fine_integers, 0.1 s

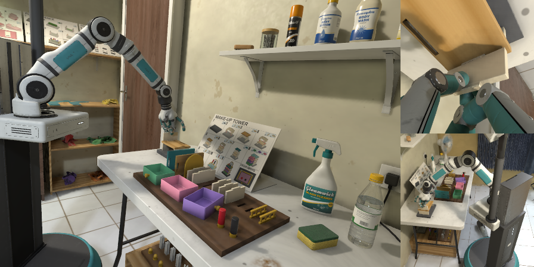R 537 439 867, 18 26 -95, -66 75 8, 7, tips 0 -10 147, -20 7 93, 7 10 148, -7 10 148, -76 -25 147. Base. Camera 730 -898 1153, -1 98 -20, 99 3 10
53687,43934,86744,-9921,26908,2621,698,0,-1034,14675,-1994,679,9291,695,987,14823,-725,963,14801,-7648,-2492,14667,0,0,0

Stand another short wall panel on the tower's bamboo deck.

53720,43976,86419,-9914,26905,2626,0,0,-441,14368,-2003,679,9348,466,640,14630,-451,520,14557,-7619,-2477,14674,7,-8,-2
